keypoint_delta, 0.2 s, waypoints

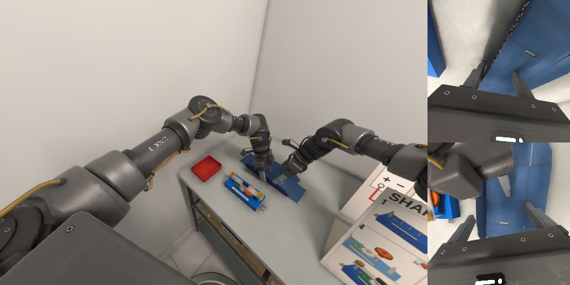R 302 538 405, -38 92 10, 57 14 81, 108. L 255 570 423, 31 93 -21, 57 0 82, 61. Base. Camera 1437, 0 65 76, 100 0 0

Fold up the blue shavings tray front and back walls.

R494517489516518526513486521 L501501500496500497501500504 B500500500
